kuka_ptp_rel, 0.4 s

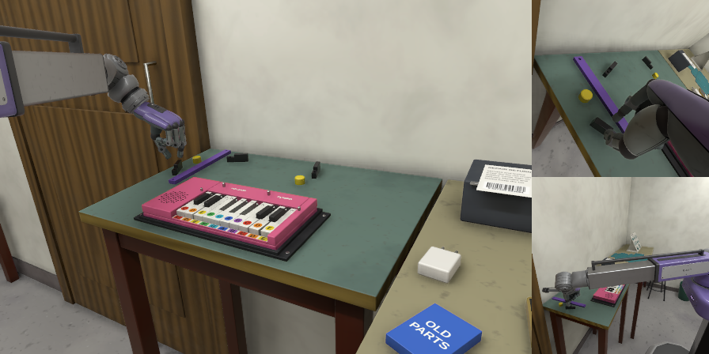R joints -22 83 275 -37 -87 96, 795 184 907, 0 0 -100, 33 -94 0, 1, tips 20 33 122, 21 63 122, 6 36 86, -9 32 78, -18 32 70. Torso joints 694. Base. Camera 31 -453 1214, 83 42 -37, 43 -90 -7

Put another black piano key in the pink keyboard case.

PTP_REL {A1 0.19, A2 -1.14, A3 3.4, A4 0.28, A5 1.47, A6 0.15}
GRIP(6.8)
SET_thumb({thumb_x -4.8, thumb_y -2.9, thumb_z 0.0})
SET_index({index_x -5.8, index_y 3.9, index_z 0.7})
